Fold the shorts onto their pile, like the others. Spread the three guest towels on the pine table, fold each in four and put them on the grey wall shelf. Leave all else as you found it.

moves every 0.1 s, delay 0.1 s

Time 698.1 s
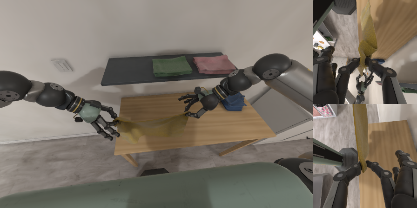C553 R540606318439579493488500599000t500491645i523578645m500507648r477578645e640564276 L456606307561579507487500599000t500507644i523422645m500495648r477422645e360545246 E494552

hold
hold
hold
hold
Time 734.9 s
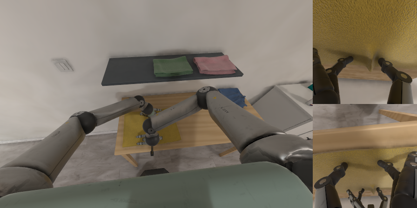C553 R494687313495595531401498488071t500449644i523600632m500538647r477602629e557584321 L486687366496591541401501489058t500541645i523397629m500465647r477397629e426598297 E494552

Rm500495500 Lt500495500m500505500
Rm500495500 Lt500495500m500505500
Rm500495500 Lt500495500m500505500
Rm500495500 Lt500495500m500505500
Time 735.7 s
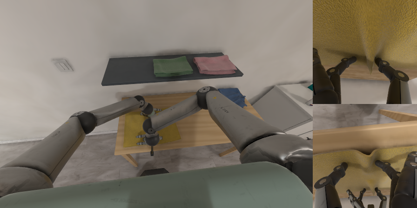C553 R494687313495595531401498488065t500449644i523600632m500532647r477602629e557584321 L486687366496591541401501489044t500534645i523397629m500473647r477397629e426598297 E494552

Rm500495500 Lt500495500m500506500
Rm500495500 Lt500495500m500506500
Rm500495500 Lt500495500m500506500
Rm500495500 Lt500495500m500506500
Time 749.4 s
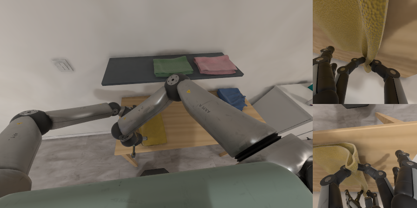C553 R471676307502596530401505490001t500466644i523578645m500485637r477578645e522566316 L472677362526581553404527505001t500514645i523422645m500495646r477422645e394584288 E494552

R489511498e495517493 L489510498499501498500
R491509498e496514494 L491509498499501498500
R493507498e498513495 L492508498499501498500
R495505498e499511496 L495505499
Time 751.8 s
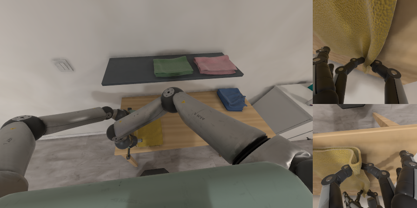C553 R463683306502596530401505490012t500470644i523588640m500500643r477589639e519577311 L464683361532580550406532508008t500517644i523412640m500491645r477412640e389585283 E494552

R495496499t500493500i500507495m500522500r500508494 L495496499t500515500i500490493m500483500r500492494
R495496499t500497500i500505496m500509500 L496497498t500506500i500494495m500495500r500495496e498495501
R495496499 L495496499t500501500
R495497498 L495496499i500499499m500501500r500498498
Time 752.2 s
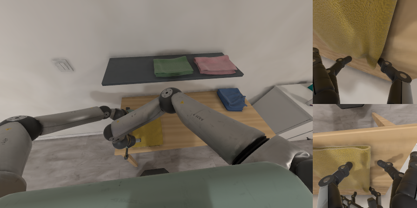C553 R461682306502595530401505490060t500460645i523601630m500538647r477602630e518576310 L462682360532580550406533508062t500540645i523398630m500461647r477399631e388584282 E494552

R496497498 L495497499499501499500
R497497499 L496497498
R497497500 L498497499r500498498
R498498499 L499498499
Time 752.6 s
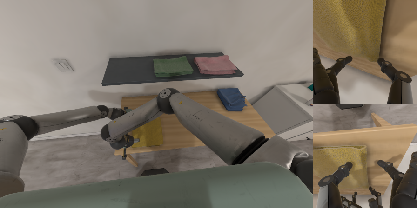C553 R459681306502596530401505490060t500460645i523602629m500538647r477603629e516576309 L459681360534581549406534508061t500540645i523397629m500462647r477399631e386582281 E494552

hold
hold
hold
R504496500500501500500t500496500m500503500 L501496499500499500500t500503500m500496500
R507493501499503500500t500493500m500507500 L502493498499498500500t500506500m500493500
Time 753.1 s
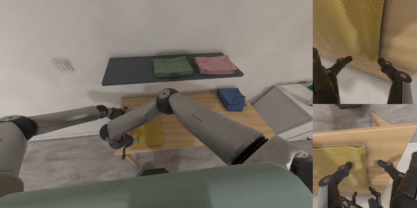C553 R458680306502596530401505490060t500460645i523602629m500538647r477603629e515576309 L458680360534581549406534508061t500540645i523397629m500462647r477399631e386582281 E494552

R511490502498504501500 L502490498498496500500t500506500
R515487504497506501500 L502488497498495500500
R518487504496507501500 L503488496498495500500
R519489504496508501500e517489512 L502489496497494500500
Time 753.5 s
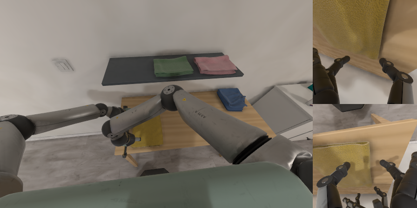C553 R462676307503596527400504496072t500455645i523602629m500545647r477603629e520574312 L459677359531582549406535502072t500545645i523397629m500456647r477399631e385581281 E494552

R519491505496509502500e516484512 L502491495495492499500
R519494506495511503500e523489513 L501494493494489498500
R520496506494511504500e528497512 L501497491494488497500
R520497506494511505500 L500497491494489497500
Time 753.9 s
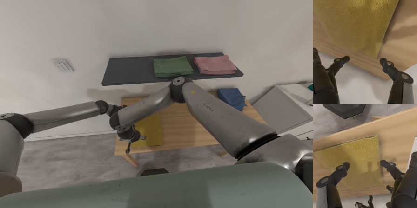C553 R470673309503598520400501510073t500454645i523602629m500545647r477603629e529569318 L459673357527584547408536488073t500546645i523397629m500455647r477399631e385579282 E494552

R521497506495512505500 L499497490493489498500
R520497506495512504500 L499497489493488498500
R519497506495511504500 L499497488494488498500
R519498506495511504500 L498498487494488498500
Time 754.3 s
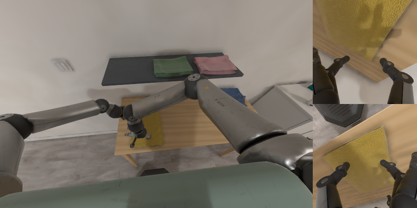C553 R478672312499599511404496527073t500454645i523602629m500545647r477603629e543569322 L458673353523588543413538468073t500546645i523397629m500455647r477399631e384580281 E494552

R519498507495512505500 L499498488493488497500
R517499507495511505500 L499498489493489497500
R516499507494511504500 L499498489494489498500
R515499507494511504500 L500499489494488498500
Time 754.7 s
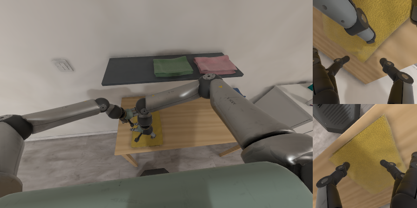C553 R486671316494600504411492544073t500454645i523602629m500545647r477603629e557571324 L457672348520590538423538450073t500546645i523397629m500455647r477399631e384580281 E494552

R513499507495512504500 L501499491493488497500
R511499507496512504500 L501499493493489497500
R511500507497511504500 L501499493493489496500e503499504
R511500508497511504500 L502499493493489495500
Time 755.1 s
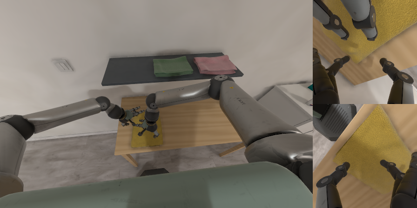C553 R490671318489599498419492558073t500454645i523602629m500545647r477603629e568572324 L457672345518593533433536435073t500546645i523397629m500455647r477399631e385581281 E494552

R510500508497511504500 L502499494493489495500
R509500508497511503500 L502500494493489496500
R509501508498511503500 L502501494494489496500
R509501508498511503500 L502501494494489495500
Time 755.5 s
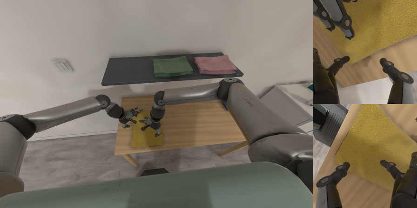C553 R494671322483598496430491571073t500454645i523602629m500545647r477603629e577574322 L458672342520595526448533421073t500546645i523397629m500455647r477399631e385581281 E494552

R509502508497511503500 L502501494493489495500
R508502509497511504500 L503501494493489495500
R508503510497512504500 L504501495493490495500
R507503510498511503500 L504502496493489496500
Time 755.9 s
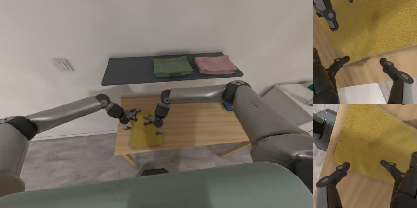C553 R498672327477597495446491584073t500454645i523602629m500545647r477603629e584576320 L459673339524595519467527409073t500546645i523397629m500455647r477399631e386583281 E494552

R507503509498511503500 L504502495493489496500
R506503510497512503500 L504502495494489495500
R506503510497511503500 L504503496494489495500
R504503510498511504500 L504503496493489495500
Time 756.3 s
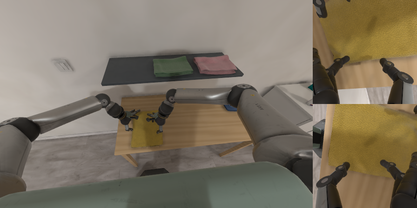C553 R500674332471596495462493592073t500454645i523602629m500545647r477603629e589578318 L460674337528595514484519403073t500546645i523397629m500455647r477399631e386585280 E494552

R504504511498511504500 L506503496493490495500
R503505510497511503500 L506504497494490495500
R502504509498510503500 L505503498494490496500
R502503508498509503500 L504502498495491497500
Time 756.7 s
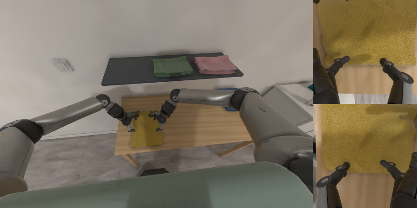C553 R502676337466594497478496598073t500454645i523602629m500545647r477603629e592581316 L463676336533594509501509400073t500546645i523397629m500455647r477399631e387588280 E494552

R501502506499507502500 L503502498496494497500e502500502
R500502504499504501500 L503501498498496498500
L501500499499498499500
hold
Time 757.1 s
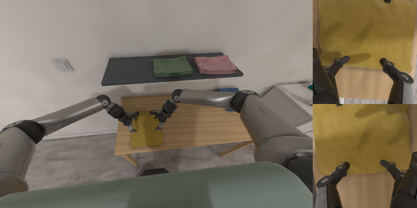C553 R502677340463593498489498599073t500454645i523602629m500545647r477603629e593583314 L464677336537593507512503401073t500546645i523397629m500455647r477399631e388588280 E494552

hold
hold
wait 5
R500501499 L501501499
R499504498 L502503500
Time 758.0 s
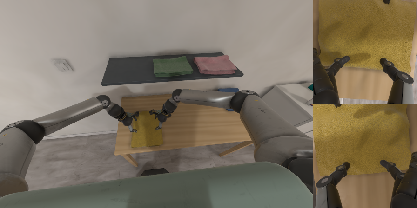C553 R502677340463593498489498599073t500454645i523602629m500545647r477603629e593583314 L464677336537593506512502401073t500546645i523397629m500455647r477399631e388588280 E494552

R498506498 L503506500
R498508498 L504508500
R498509498 L505509499499500500500
R498509497499500500500 L505509500
